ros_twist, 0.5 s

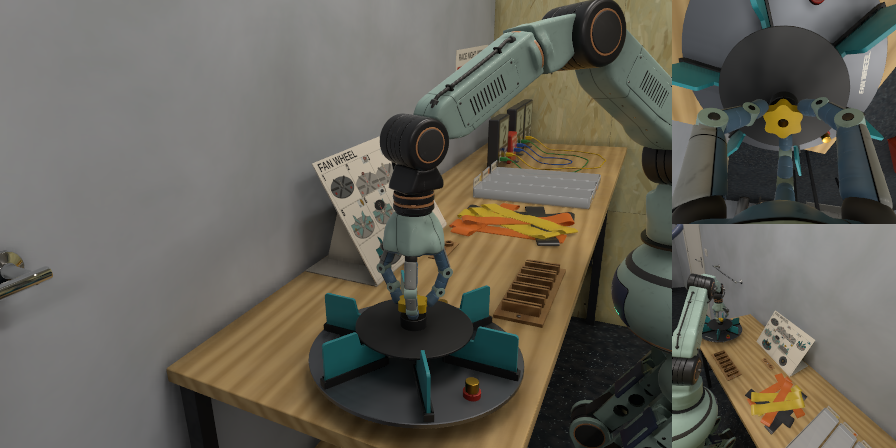R 400 454 127, 1 1 -100, -93 36 -1, 41, tips 0 -29 146, 24 13 146, -24 17 146. Base. Camera 216 1181 529, 37 -87 -34, -93 -37 -6

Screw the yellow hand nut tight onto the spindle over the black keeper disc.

twist: {linear: {x: -0.001, y: -0.002, z: 0.001}, angular: {x: 0.01, y: 0.02, z: -2.23}}
gripper: {position: 0.026}
thumb: {thumb_x: 0.000, thumb_y: 0.000, thumb_z: 0.000}
index: {index_x: -0.003, index_y: 0.001, index_z: 0.000}
middle: {middle_x: 0.001, middle_y: -0.004, middle_z: 0.000}
cmd_vel: {linear: {x: 0.000, y: 0.000}, angular: {z: 0.000}}
